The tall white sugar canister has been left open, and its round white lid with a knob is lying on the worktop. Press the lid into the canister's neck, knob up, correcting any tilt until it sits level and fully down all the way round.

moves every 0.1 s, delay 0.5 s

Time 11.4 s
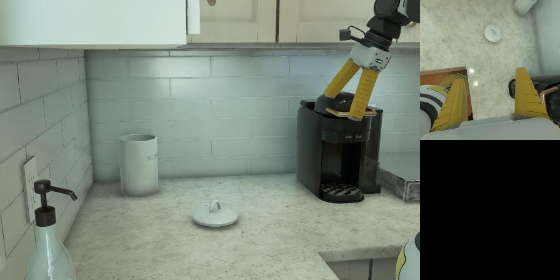C512 R582532503464591522483471594111e652457389

hold
R495505502499499501500
R488513505497497502500
R478522510495495504500
R470530513494494506500
R465532513493492507500
R462533511492491507500
R460533512492490508500
R459532513492490508500
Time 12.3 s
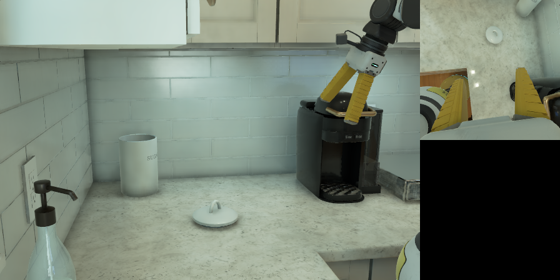C512 R580535503462591520482472594111e650454392

R459531513492490507500
R458531513491490507500
R459530513491490507500
R460530514492490507500
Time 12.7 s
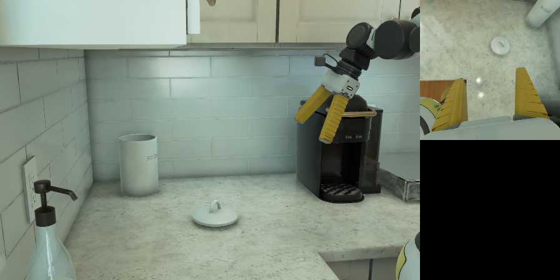C512 R566548509452588506474479594111e639445417

R460531516492490507500
R461531518491490506500
R461532520491490507500
R463532522491490507500
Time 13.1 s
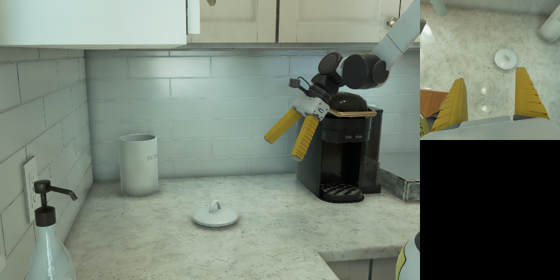C512 R548562514443582488462487591111e623446448

R467530524490490507500
R471527525490490508500
R478521522492492507500
R486514516495495505500
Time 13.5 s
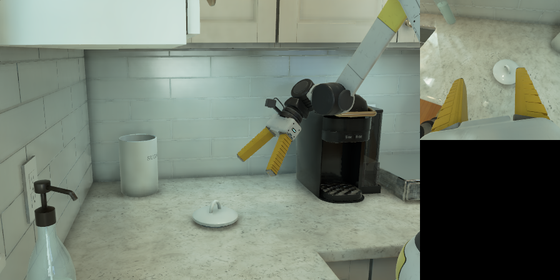C512 R528578522439572467448494585111e608458475

R494506509497498503500
R498502504
R499501502
hold
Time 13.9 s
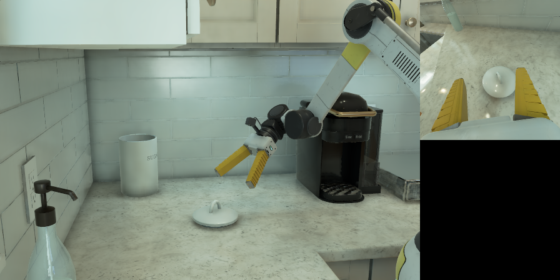C512 R515590532438559449436499577111e595480496

hold
R499502499500499500460
R494509496500496500460
R488518493500492500460
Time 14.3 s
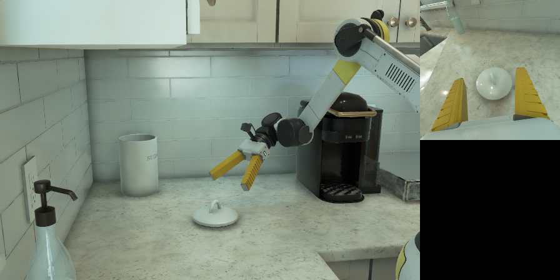C512 R512593536437554444434500575111e592491502

R484525491500490500500
R484527490500490500500
R488521490500494500460
R492514492500498500460
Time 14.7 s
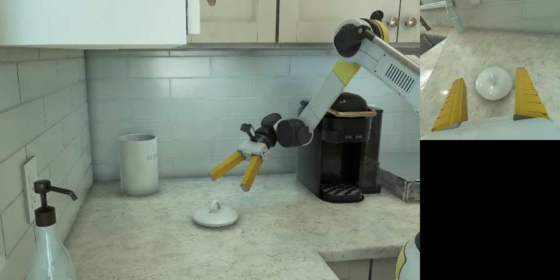C512 R512594536438554444433500574111e592491502

R496508495500500500470
R498504498
hold
hold
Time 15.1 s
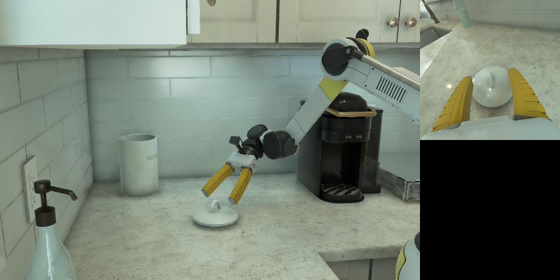C512 R505604532446554436423500564069e586502505

hold
R500500500501500500464
hold
R500500500500500500500
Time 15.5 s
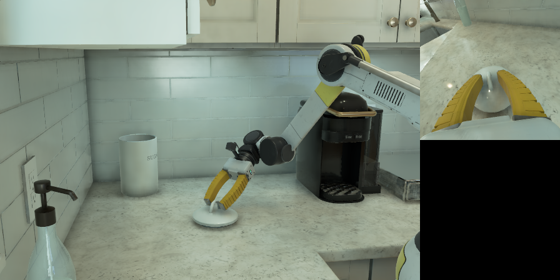C512 R504607530447554435423500564036e583506505

hold
R499494501
R498482502
R495474504500503500500
R492472507500509500500
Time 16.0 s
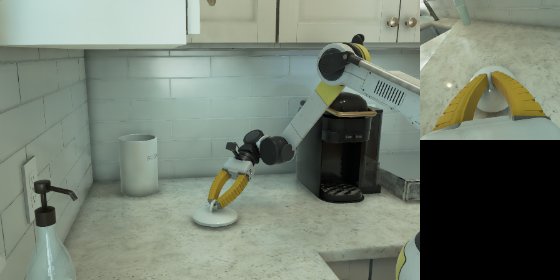C512 R504607530447555436423500564008e583505505

R487471512500515501500
R483468516500518501500
R481467517500519501500
R480467517500519500500
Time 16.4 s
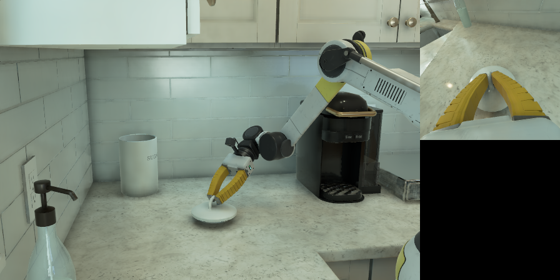C512 R503602531446555436423500564007e584503504

R480466518500519500500
R480466518500520501500
R480465518500520501500
R480466518500520501500
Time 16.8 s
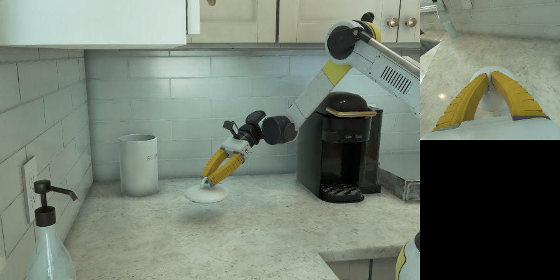C512 R497589536434555449438500579007e587492500

R481469518500520501500
R482474517501520501500
R483478516501519501500
R483481516501520501500
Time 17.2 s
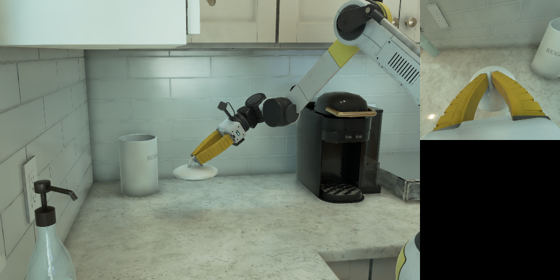C512 R488575544423555468462500593007e589482493

R480482518500520501500
R476482522500519500500
R472484526501519500500
R470488528501520500500
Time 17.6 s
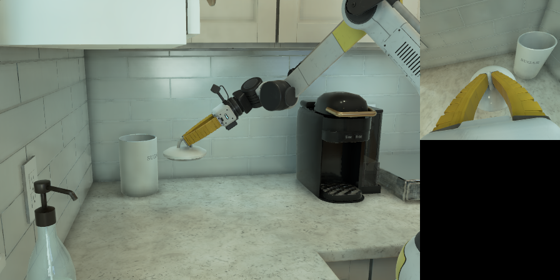C512 R480563551417555491490500599007e591473485

R471491527501520501500
R473495524501518501500
R479498519501515501500
R485499513501511501500
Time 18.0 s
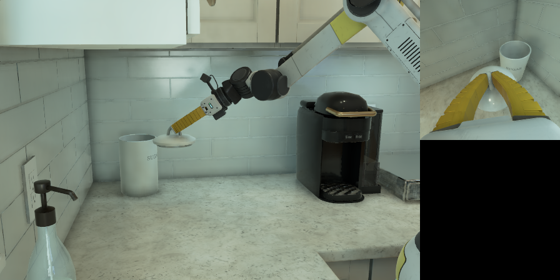C512 R473556559417555511514501599007e589470480

R492499507501506501500
R496499504501503500500
R498500503500502500500
hold
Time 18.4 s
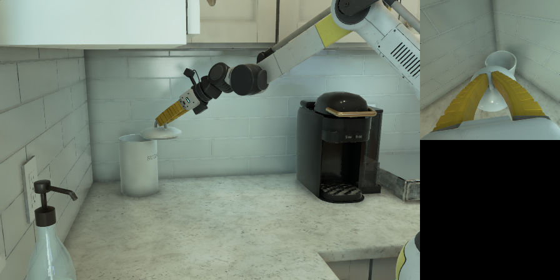C512 R459552571424555535542501591007e583474479

hold
hold
R492500507
R483502516
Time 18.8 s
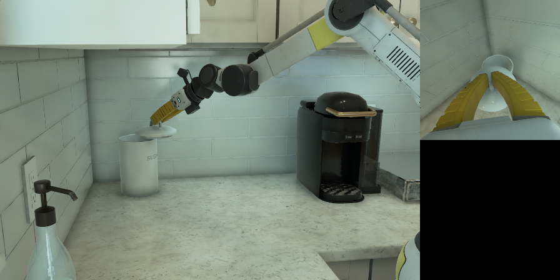C512 R456552574427554542550500587007e579477479

R475504525
R471503530
R470503531
R472504528
R481506520
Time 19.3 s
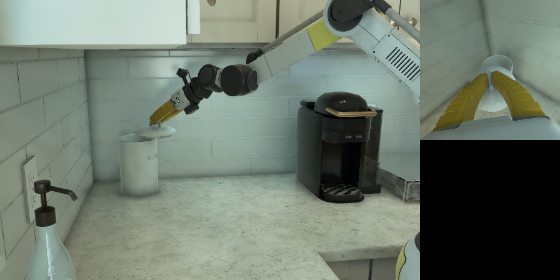C512 R456552575427554542550500587007e578478480

R491508510
R497509503
R499510501
R500509500
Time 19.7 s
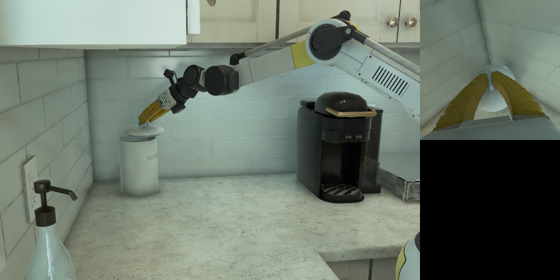C512 R445553586428555541550500587007e570495488

R500508500
hold
R500502500
hold
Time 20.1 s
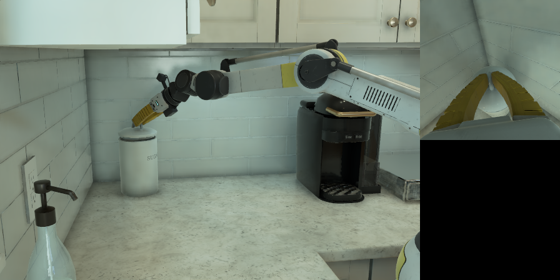C512 R437557593427554542550500587007e566509492

hold
R500502500500500499540
R500502500500500499540
R500502500500500500540
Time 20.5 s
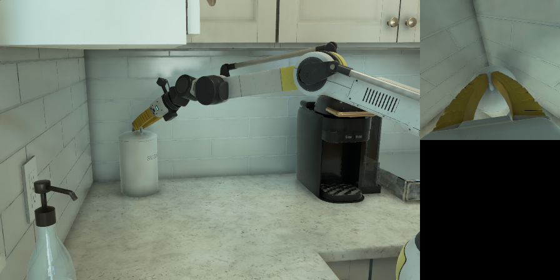C512 R437560593427554542550500586007e566510492

R500502500500500500540
R500502500500500500540
R500500500500500500540
R500500500500500500524
hold
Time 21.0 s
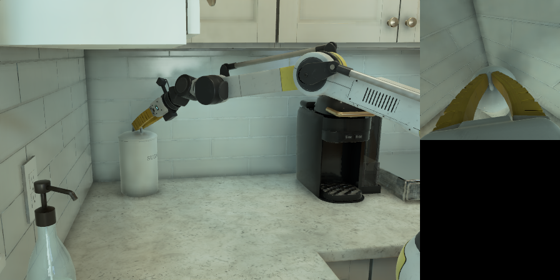C512 R437560593427554542550500586007e566510492

hold
hold
R504497497
R512492493
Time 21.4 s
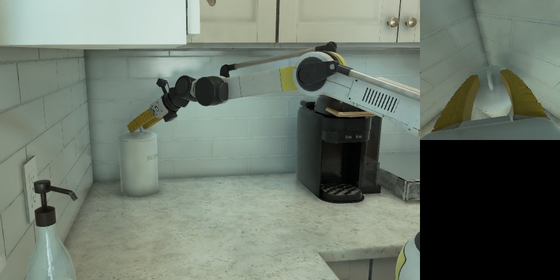C512 R437561593427554542550500586052e566510492

R521488488
R528488484
R531490482
R534492481
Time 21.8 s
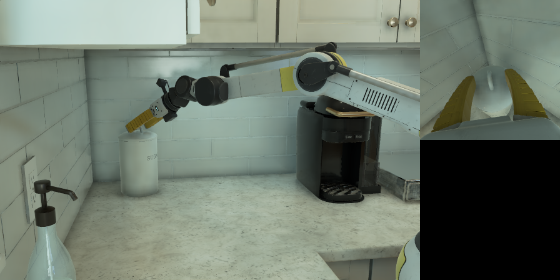C512 R437561593427554542550500586071e566510492

R530494483
R521497487
R511499493
R505500498
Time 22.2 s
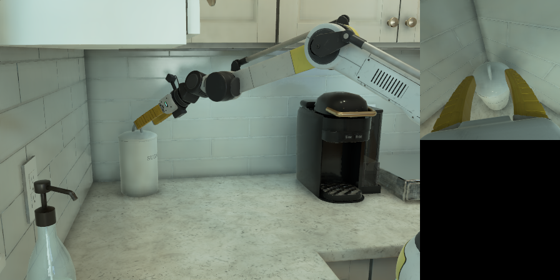C512 R447556588427553543551500586071e571495488

R503499499
hold
hold
hold
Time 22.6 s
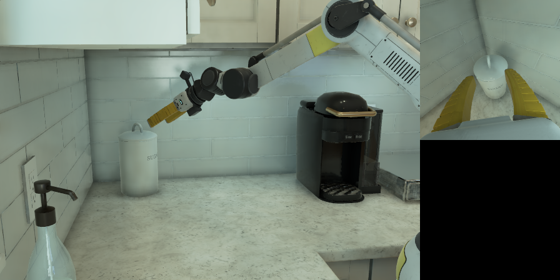C512 R458554581427553543550500586071e579481483

hold
hold
hold
hold
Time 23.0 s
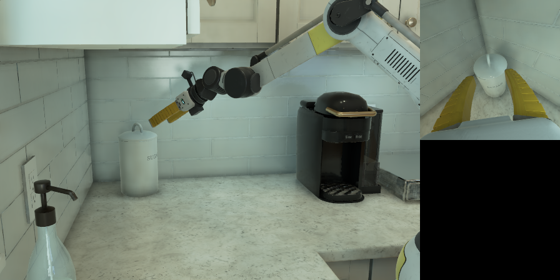C512 R459553581427554542550500586071e580479482

hold
hold
hold
hold
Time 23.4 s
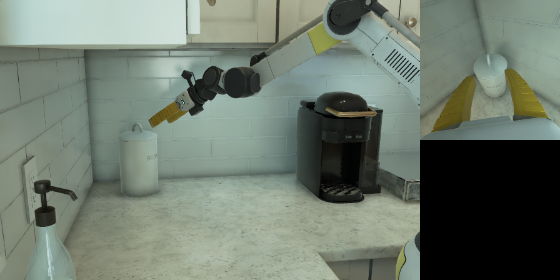C512 R459553581427554542550500586071e580479482

hold
hold
hold
hold
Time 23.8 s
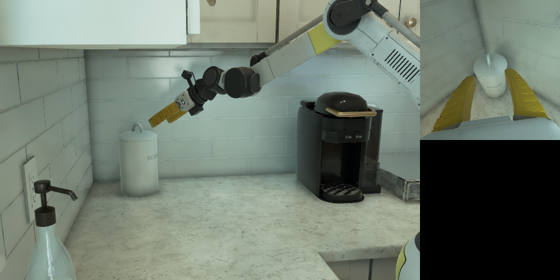C512 R459553581427554542550500586071e580479482

done
